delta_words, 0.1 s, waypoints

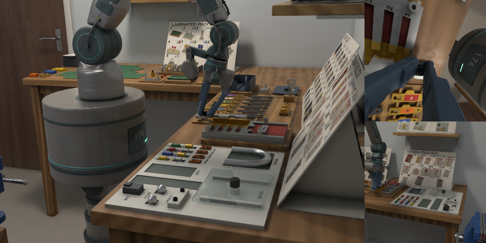R 55 353 1285, -26 96 9, -91 -28 30, 15. Base. Camera 423, -1 29 96, 100 3 0

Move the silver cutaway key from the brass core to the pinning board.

R up 6 ccw 1 tipleft 1 close 7 B500500500
